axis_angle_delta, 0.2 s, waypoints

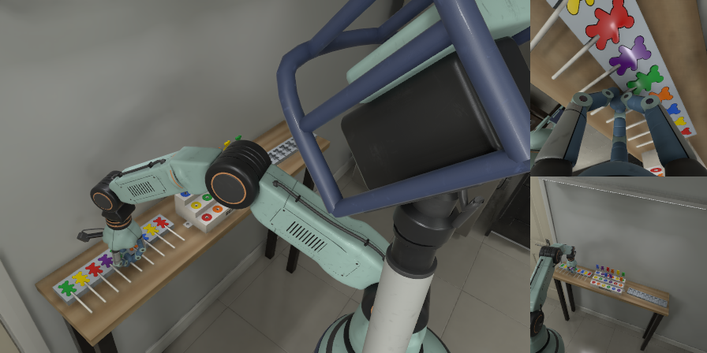R 596 202 22, 0 0 -100, 44 -90 0, 1, tips 0 -8 146, -7 -1 134, -8 7 146. Base. Camera -62 537 908, 44 -63 -64, -77 -63 9

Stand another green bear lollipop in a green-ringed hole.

position: 0.0 -0.2 1.9; rotation: -0.55 -0.54 0.63 0.5; gripper: 0.0; thumb: 0.0 1.3 -0.7; index: 0.1 -0.2 0.0; middle: 0.9 -0.8 -0.6
